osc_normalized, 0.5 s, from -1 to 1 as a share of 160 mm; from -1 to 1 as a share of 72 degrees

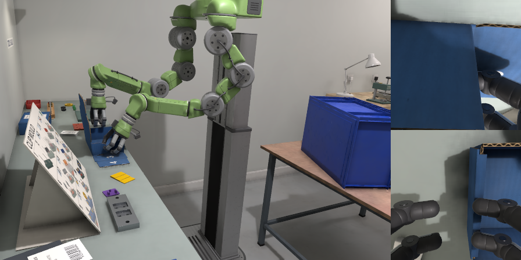R 521 -144 63, 5 1 -100, -6 100 0, 30, tips 19 -22 130, 18 24 134, -18 23 131, -18 -22 130. L 513 84 16, 59 5 -81, -8 100 0, 0, tips 19 8 130, 18 -5 130, -18 -7 129, -18 8 129. Base. Camera 683 1350 505, -40 -87 -29, -92 40 5

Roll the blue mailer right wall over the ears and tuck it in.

[0.019, -0.244, -0.004, 0.000, 0.000, 0.000, 0.46, 0.000, 0.000, 0.000, 0.000, -0.010, -0.016, 0.000, 0.000, 0.000, 0.000, 0.000, 0.000, 0.015, -0.240, 0.000, 0.000, 0.000, 0.000, 0.99, 0.000, 0.000, 0.000, 0.000, 0.000, -0.008, 0.000, 0.000, 0.000, 0.000, 0.000, 0.000, 0.000, 0.000, 0.000]
